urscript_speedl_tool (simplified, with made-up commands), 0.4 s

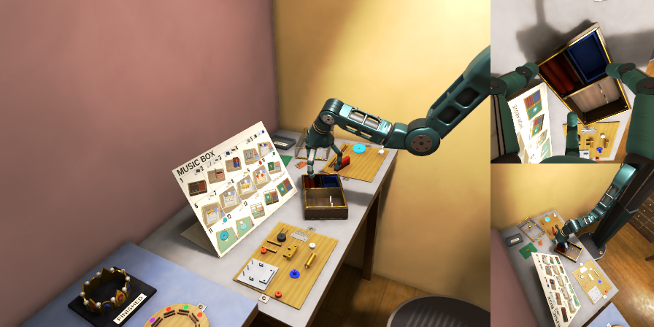R 205 629 1065, 0 100 0, 39 0 -92, 103, tips 0 -60 153, 52 30 152, -51 30 153. Base. Camera 734, -5 48 87, 99 10 0

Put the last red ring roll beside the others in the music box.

speedl(in_tool([0.124, -0.046, -0.001, 0.00, 0.00, 0.51]), a=5)
rq_move(70)
set_thumb([0.000, -0.006, 0.000])
set_index([0.004, 0.002, 0.000])
set_middle([-0.006, 0.003, 0.000])
set_base([0.000, 0.000, 0.000])
